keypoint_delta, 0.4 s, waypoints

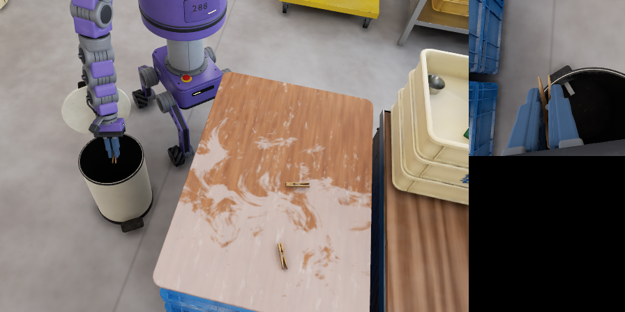R -350 1119 788, 8 89 -45, -100 8 -1, 11. Base. Camera 1607, 5 81 58, 100 -6 0

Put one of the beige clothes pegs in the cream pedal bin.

R474561536473511516494508520 B500500500
